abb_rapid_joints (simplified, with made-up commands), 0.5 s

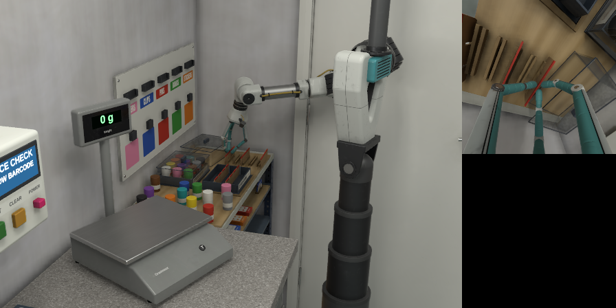R joints 54 43 -68 88 53 -75 26, 677 -285 51, 26 -1 -97, 93 29 24, 11, tips 0 -12 199, 10 6 198, -10 6 198. Torso joints 505. Base. Camera -602 1605 878, 52 -78 -35, -83 -56 0
MoveAbsJ [53.8,42.7,-67.7,88.3,53.5,-74.8,26.4], v10, fine, tool0;
g_MoveTo 10.6;
Set_thumb [0.0,-12.1,199.0];
Set_index [9.9,5.6,198.4];
Set_middle [-10.1,5.7,198.4];
Set_torso [504.7];
Set_base [0.0,0.0,0.0];

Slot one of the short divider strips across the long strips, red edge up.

MoveAbsJ [53.6,42.5,-67.8,87.9,53.2,-74.5,26.2], v10, fine, tool0;
g_MoveTo 14.8;
Set_thumb [0.0,-13.2,199.3];
Set_index [12.3,7.1,200.1];
Set_middle [-12.2,6.8,199.0];
Set_base [0.1,0.1,0.0];
